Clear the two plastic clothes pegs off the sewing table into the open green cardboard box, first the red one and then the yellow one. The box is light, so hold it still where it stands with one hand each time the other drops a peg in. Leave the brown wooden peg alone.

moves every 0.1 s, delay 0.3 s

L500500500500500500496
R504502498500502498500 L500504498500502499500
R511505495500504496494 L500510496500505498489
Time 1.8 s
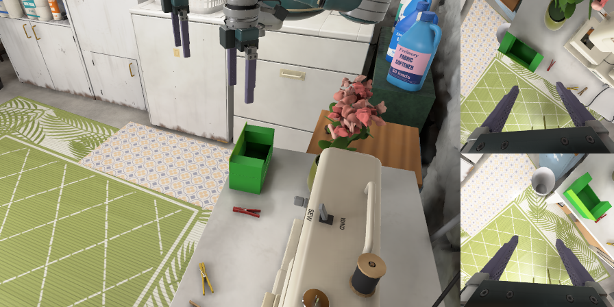C539 R468585469500600500538500408080e469536524 L508585406500600500539500408080e562534399

R520509492500507493500 L500518493500508497500
R527513489501510490495 L500524490500511496492
R531515487501513488500 L499529488500513495500
R534515485500514487496 L500531487500515495493
R534515486500513487500 L500532487500515495500
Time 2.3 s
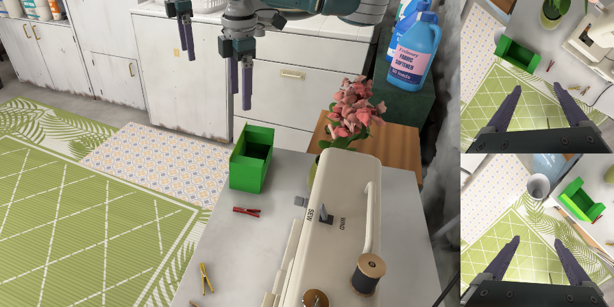C539 R473588467507600500531498405070e470538522 L508590404504600500531499405065e561535398

R533516486500513487496 L500532487500515495492
R534516486500513487500 L499533487500515495500
R534515486500513487495 L499532487499515495492
R534515485501513487500 L499532487499515495500
R534516485501514487497 L499532487499515495494
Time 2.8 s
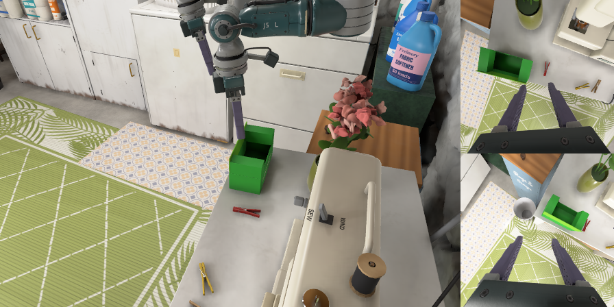C539 R491596460529596497507495400062e474546517 L507607398513599499505498400046e555540399

R533515486500513488500 L500531487500515495500
R531514487500512488500 L500528489500513496497
R526512489500510490500 L500522490499511497500
R519509492500508493500 L499516493499508498500
R510505496500505496500 L499509496500505499500
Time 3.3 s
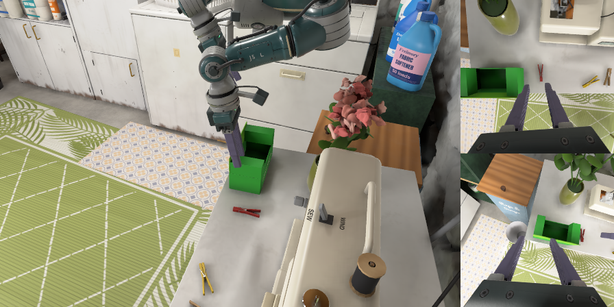C539 R508604453548587489482498402054e479556515 L508623391522597495478500402029e547546401

R504502498500502498497 L500504498
R501500500500500499497
R500499500499500500497
hold
R499500500500500500500
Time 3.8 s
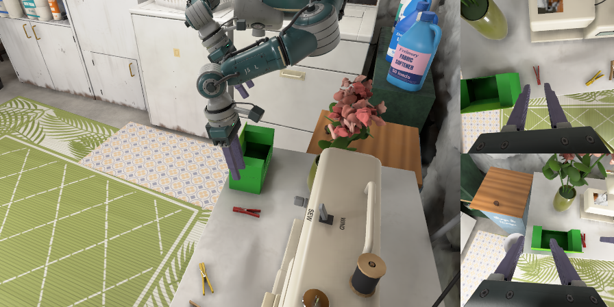C539 R515607450555582485473500404054e482562515 L507629389524597492468500405029e543550403

hold
R500500500
hold
hold
hold
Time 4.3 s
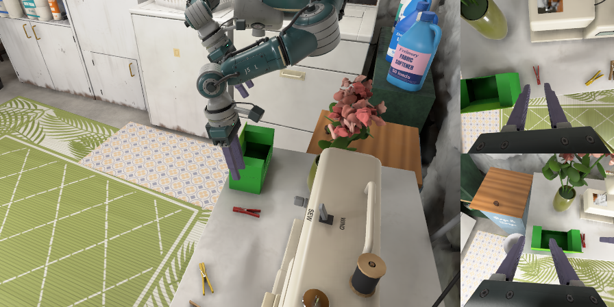C539 R515607450555582484473500404051e482562515 L507629389524597492468500405029e543550403

Le496495500
Le495491499
Re498497500 Le494490499
hold
Le494491500
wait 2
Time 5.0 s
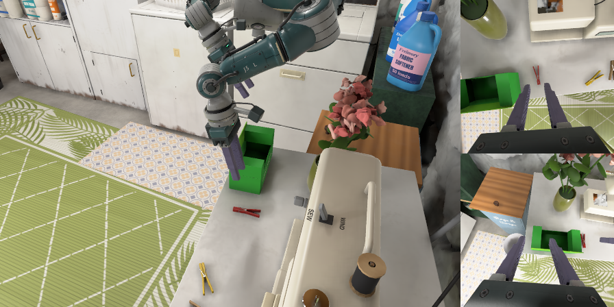C539 R515607450555582484473500404051e481561515 L507629388524597492468500405029e542547403

hold
hold
R500502500 L500502500
R500507500e501505500 L500507500e499506501
R500514500e501513500 L500514500e499514501
R500522500e501520500 L500522500e498521501
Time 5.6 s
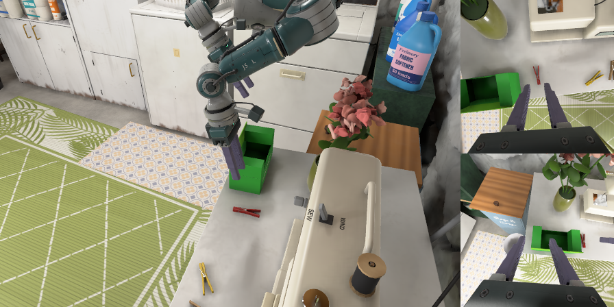C539 R515607450555582484473500404051e481561515 L507629388524597492468500405029e541544403

R500526500e501523500 L500526500e498524501
R500524500e501522500 L500524500e499523501
R500520500e500520500 L500520500e500520500
R500519500e500519500 L500519500e500519500
R500518500e499519500 L500518500e500518500
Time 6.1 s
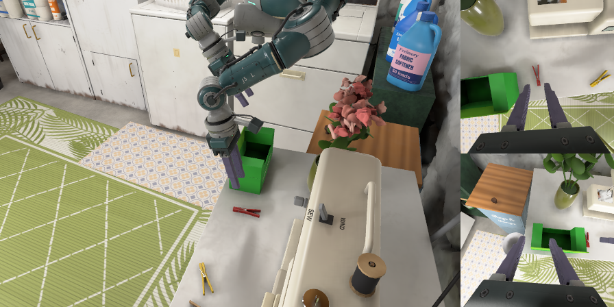C539 R515614450555582484473500404051e481568515 L507636388524597492468500405029e540552403

R500519500e500520500 L500519500e500520500
R500518500e499519500 L500518500e500520500
R500512500e498516499 L501512500e502516499
hold
hold
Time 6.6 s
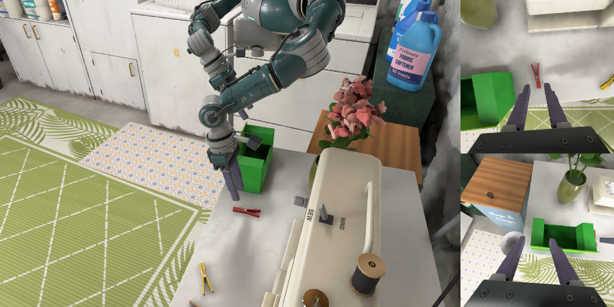C539 R515626450555582484473500404051e482579515 L507648389524597492468500405029e540562403

hold
hold
hold
R506508498 L501504499
R511516496 L502509499
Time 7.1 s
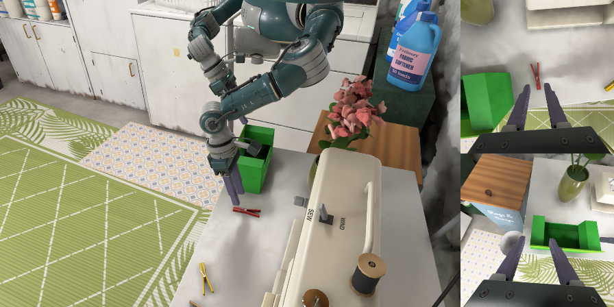C539 R515629450555582484473500404051e481583515 L507651389524597492468500405029e541566403

R513519496 L503513499
R512518496 L504514499499499499500
R510516497 L503513498
R510514497 L503512498500500500500
R509514497 L502510499
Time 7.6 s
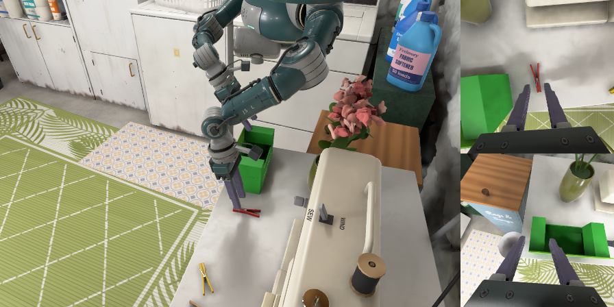C539 R519635449555582485473500404051e484585514 L508655388524597492468500405029e540568403

R509513497 L502509500
R508512498 L502508499
R507511498 L502507499
R504507498
R502503499 L500501500
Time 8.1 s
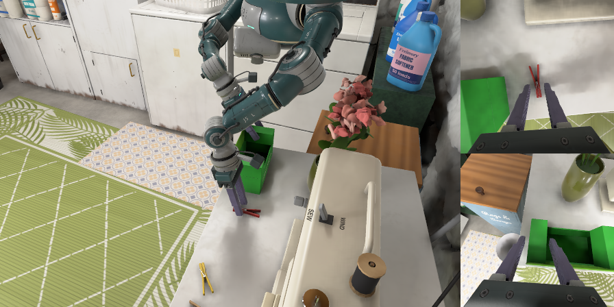C539 R524642447555582484473500404051e488588512 L510660388525597492469500405029e539571404

hold
R500500500500500500482 L500500500500500500479
hold
hold
hold
hold
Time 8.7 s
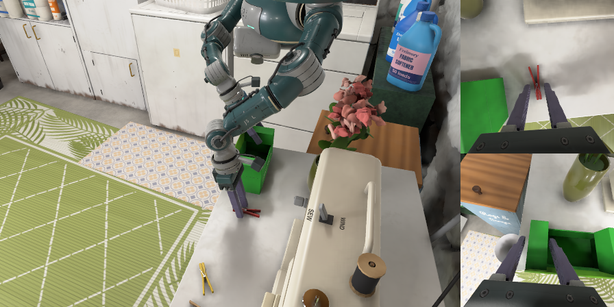C539 R526645447555582484473500404051e490590511 L510662387525597492469500405029e539572404

hold
R500500501500500500497
R500500501500500500497 L500500500500500500497
R500500500 L500500500500500500497
L500500500500500500497
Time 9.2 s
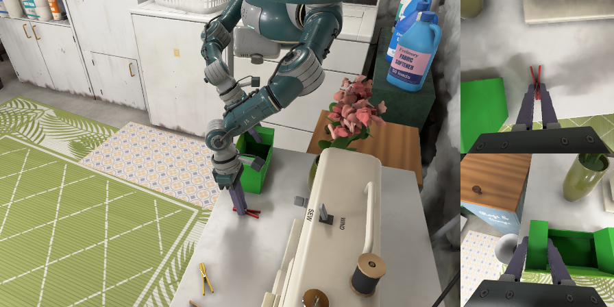C539 R526645447555582484473500404035e490590511 L510662387525597492469500405011e539572404

L500500500500500500497
L500500500500500500497
L500500500500500500497
L500500500500500500497
L500500500500500500497
L500500500500500500497
L500500500500500500497
L500498500500500500497
L498489501500500500497
L496478502500500500497
L498466504501501500497
L504459507502504501497
L515460509505509503504
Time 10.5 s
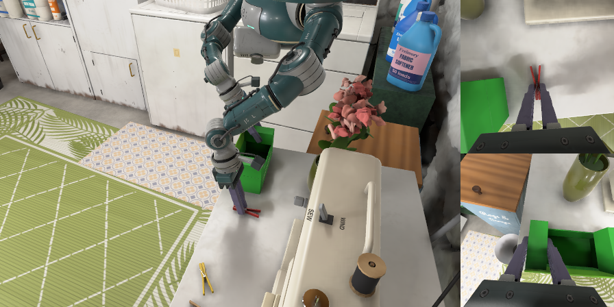C539 R526645447555582484473500404035e490590512 L510660388525597492469500405011e540571404

L526465511508513503500
L534469513510515504500
L535471514511516504500
L532474517511516504500
L526477519510516504500
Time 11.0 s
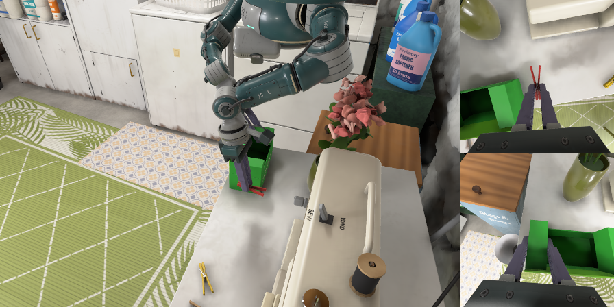C539 R526645447555582484473500404035e490590512 L514641391520598495458504409011e554562399

L518482521510516504500
L510486522510516504500
L503490523510516504500
L498493523510516504500
L493495523510516504500
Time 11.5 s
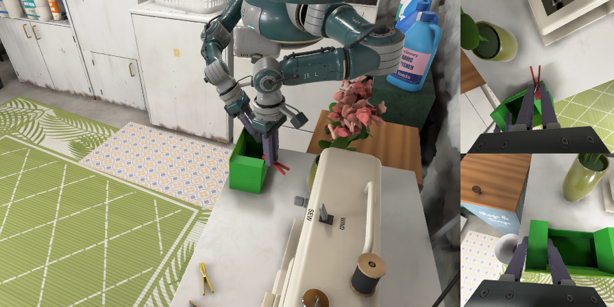C539 R526645447555582484472500404035e490590512 L529629400512599507434513426011e576559400

L489497524510515505500
L485499526510515505500
L483501527510515505500
L482501527510515505500
L483501525509514504500
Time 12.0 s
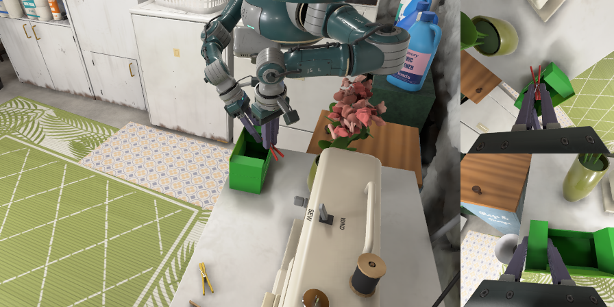C539 R526645447555582484472500404035e490590512 L527625412508597521415518451011e577559401

Re500500500 L487501519507510503500e484496498
L492501513504507503500
L496500506502504502500
hold
L499500500
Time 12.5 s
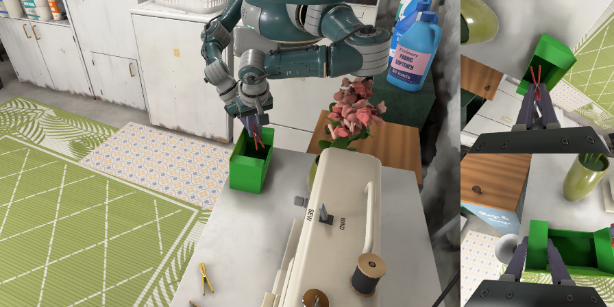C539 R526645447555582484473500404035e490590512 L518626425508593535404517476011e568559399

hold
L500500500
L501505501
L501515503
L501526505
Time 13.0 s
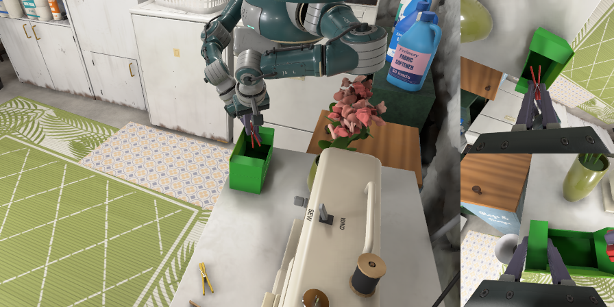C539 R526645447555582484473500404035e490590512 L517626427508593536403516480011e566558399

L501534506
L502536507
L502533507
L501527505
L500522504
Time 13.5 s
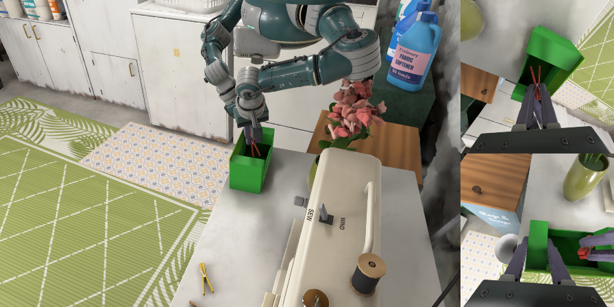C539 R526645447555582484473500404035e490590512 L517637429508593536403516480011e564560399

L500515502500499501515
hold
L501501500500500500500
L500500500
hold
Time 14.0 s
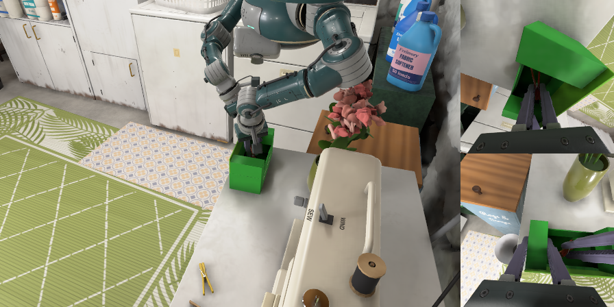C539 R526645447555582484473500404035e490590512 L518649431507593537403516480011e560564399

hold
hold
hold
L500488498
L499474495
L498459491
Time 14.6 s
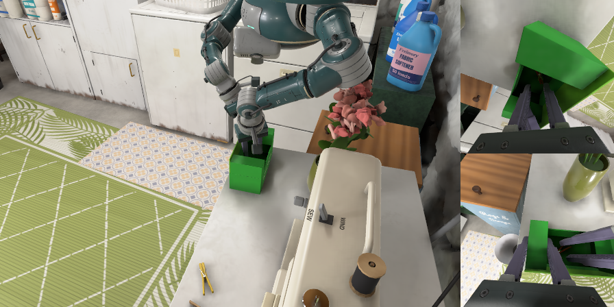C539 R526645447555582484473500404035e490590512 L518649431508593537403516480026e560564399

L499453488499500500500
L502462478495502501500
L505478468489505502503
L507494460485507503500
L508504456483508503504
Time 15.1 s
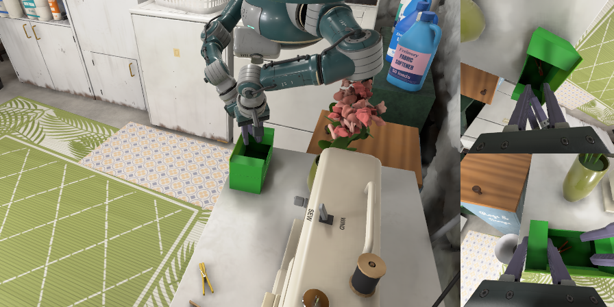C539 R526645447555582484473500404035e490590512 L517632427507593535403515479026e565560399

L509509454482508503500
L508510454481508503500
L505510455481508504500
L501510457481508504504
L495511457481508504500
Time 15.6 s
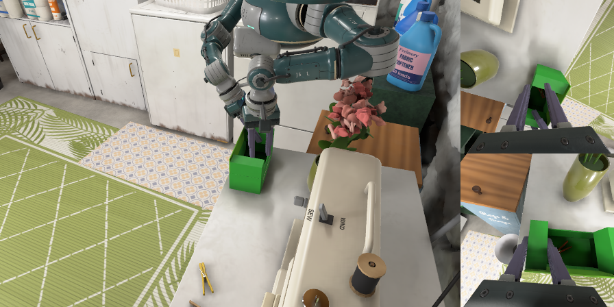C539 R526645447555582484473500404035e490590512 L522631405504600507401505489030e573559400

L488511457481508505500
L481512457481508505500
L474513458481508505503e479502495
L467514459482508505500e471502496
L462514458481509505500e465503497
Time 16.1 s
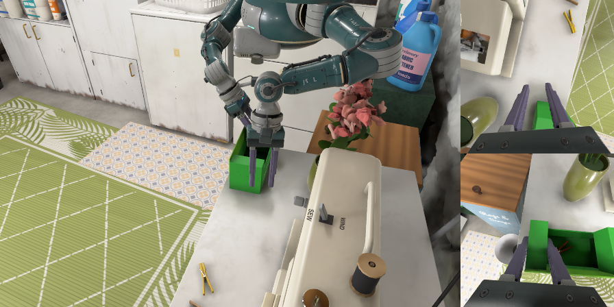C539 R526645447555582484473500404035e490590512 L520637383496597474400497503034e575560400

L461515460482509505500e464509500
L460514461481509506503
L461514463482508506500
L463514465483508505500
L470511473487506504500
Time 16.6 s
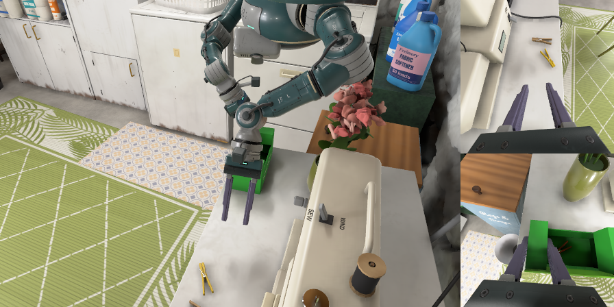C539 R526645447555582484473500404035e490590512 L503644361484583447402493519040e560563399

L479508481491505503500
L489504490495503502500
hold
hold
hold
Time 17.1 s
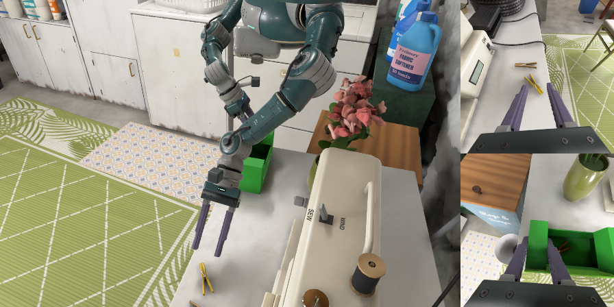C539 R526645447555582484473500404035e490590512 L488649346473568432405493531040e544572403

L498508497
L496517494
L495521493
L496519494
L497516494
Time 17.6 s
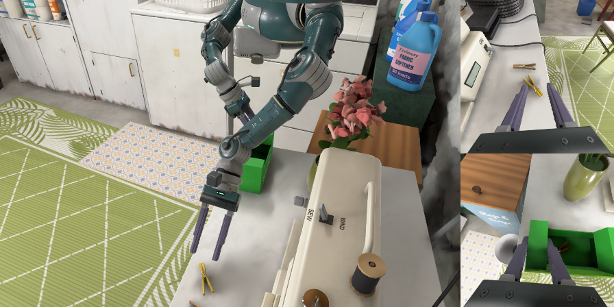C539 R526645447555582484473500404035e490590512 L487652345472567431405493532040e543574403

L498512496
L499507498
hold
hold
L500500500500500500469
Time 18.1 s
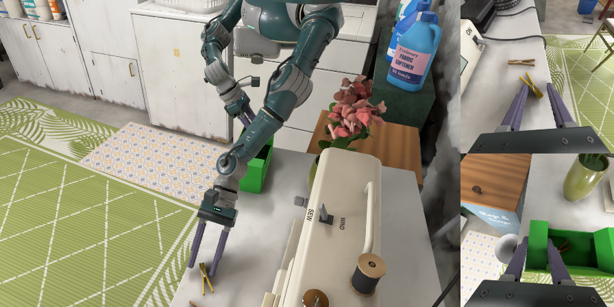C539 R526645447555582484473500404035e490590512 L486660342472567431405493532040e536583410

hold
hold
hold
hold
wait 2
L500501500500500500497
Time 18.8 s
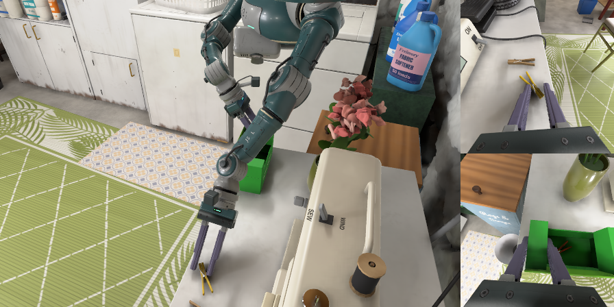C539 R526645447555582484473500404035e490590512 L486660342472567431405493532022e535584411

hold
L500500500500500500497
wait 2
L502490504
L504478510501500500500
L508470517503500500500
L511469524506500500500
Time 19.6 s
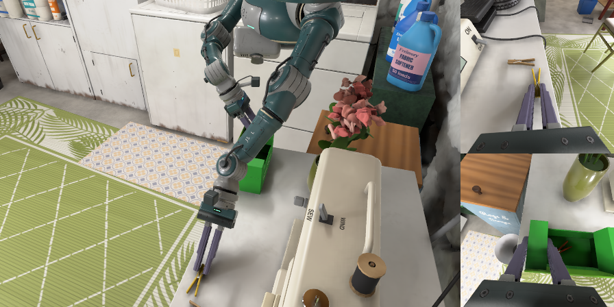C539 R526645447555582484473500404035e490590512 L486660342472567431405493532011e535584411

L515471532510500499500
L519472540514500499500
L522473545516500499500
L522474547517500499500
L522475547517500498500
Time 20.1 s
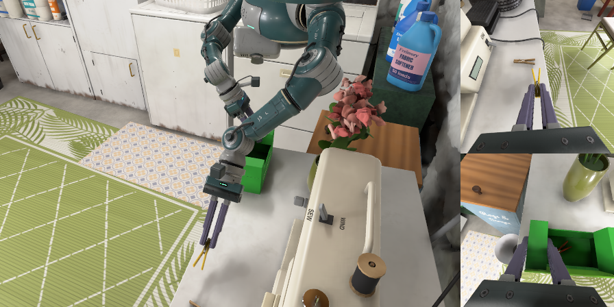C539 R526645447555582484473500404035e490590512 L490647352472572437405490531011e549569401

L522475548517500498500
L522477549517500498500
L522479549517500499500
L521482550518500498500
L521485552519500495500
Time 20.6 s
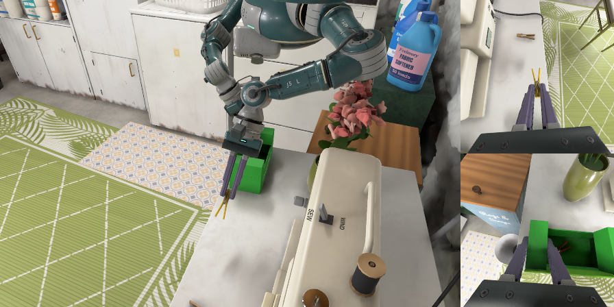C539 R526645447555582484472500404035e490590512 L501633376473587459405483527011e569560399

L521488553519500493500
L521490554520500493500
L521492553520500494500
L520493551519500494500
L517494545516500494500
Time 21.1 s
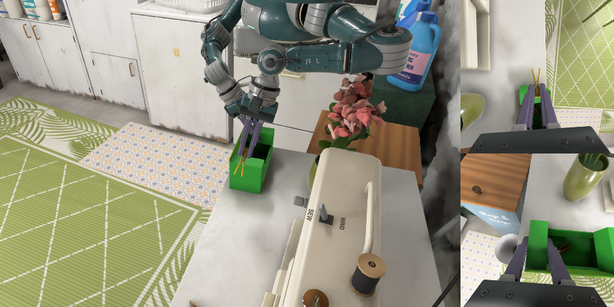C539 R526645447555582484472500404035e490590512 L512624403478597488404481521011e579559401

L512496534512500495500
L508498521508500497500
L504499509
hold
L500500500501501500500
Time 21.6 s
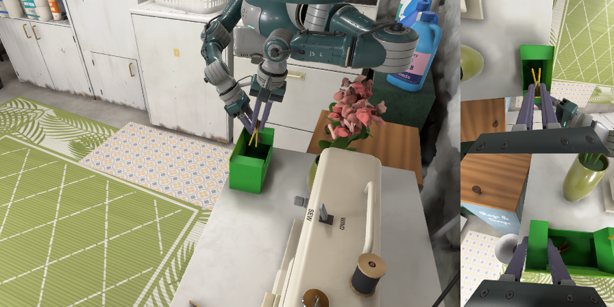C539 R526645447555582484472500404035e490590512 L520621426487598516403484516011e582559402

hold
L500500500
L500501500
L499510501
L498521503
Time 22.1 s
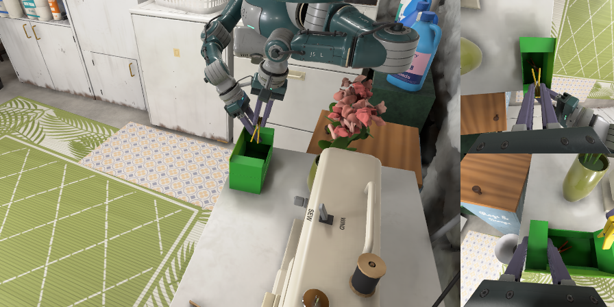C539 R526645447555582484472500404035e490590512 L521621428488597520403484516011e582559402

L497532504500499500500
L497537504
L498536504
L498532503
L498526503
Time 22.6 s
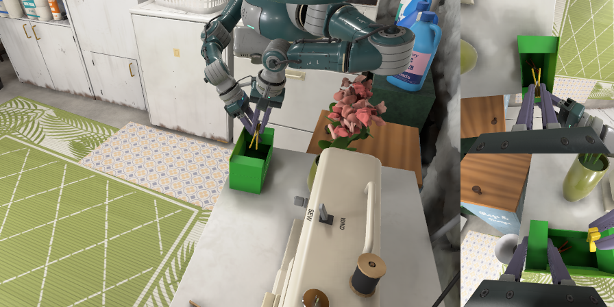C539 R526645447555582484473500404035e490590512 L520629429488597520402485515011e580560401

L499519502499500501515
L500510501
L500503500500500500500
hold
hold
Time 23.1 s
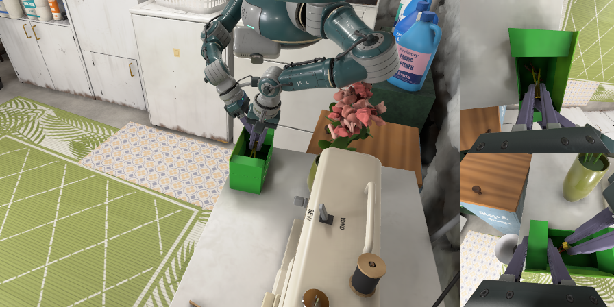C539 R526645447555582484473500404035e490590512 L519644431488597519402484515011e574562400

L500500500
hold
hold
R500500500500500500517 L501488499
L502474497
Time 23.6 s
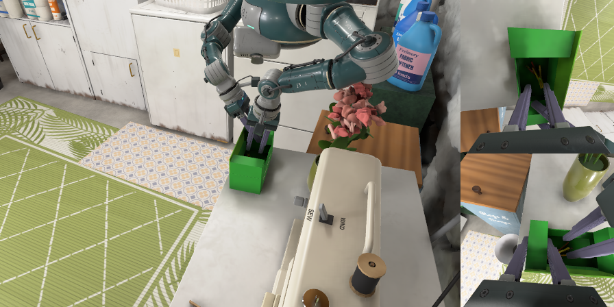C539 R526645447555582484473500404035e490590512 L519645431487597519402484515026e573563400

L502459495
L503451494500500500523
L501448489
R499499500 L499452484500500500540
R494492502 L496464482500500500540
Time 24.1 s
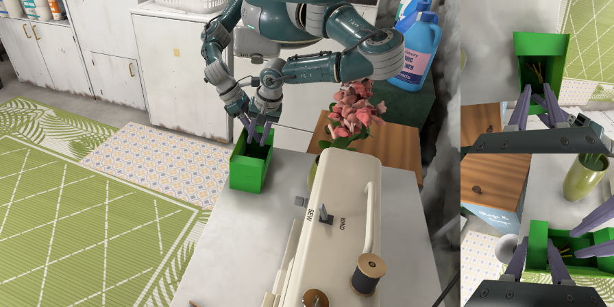C539 R526645447555582484473500404035e490590512 L520635430487597519402484515026e578561401

R488483504 L496477484500500499540
R481472506 L497489491501500499533
R477465507500500500513
R475462507
R477465507501499500518
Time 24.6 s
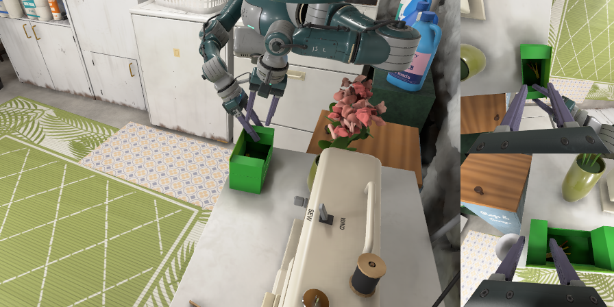C539 R523641448555582484472500404052e488589513 L519614423487597519402484515046e582558402

R482472505
R488481504
R494490502500500500500
hold
hold
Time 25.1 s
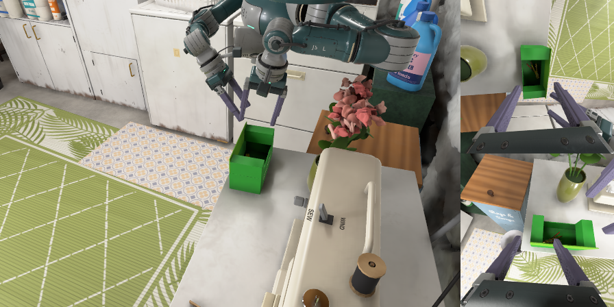C539 R512624451555582485473500404070e480581515 L519613422487597520402484515070e582558402

R500501500
hold
hold
hold
hold
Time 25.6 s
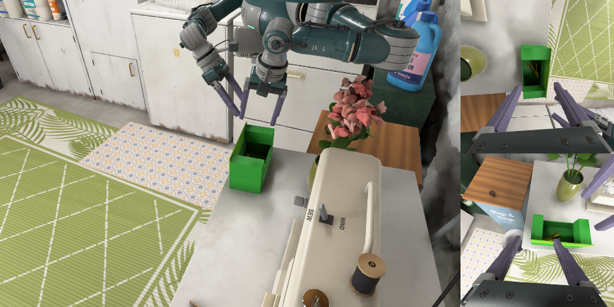C539 R510622451555582485473500404070e479579516 L519613422487597520402484515070e582558402

hold
hold
hold
hold
hold
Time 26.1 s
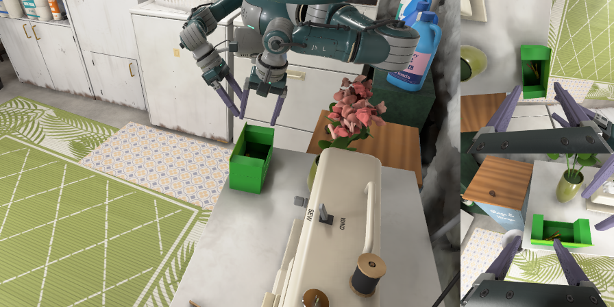C539 R510622451555582485473500404070e479579516 L519613422487597520402484515070e582558402

done
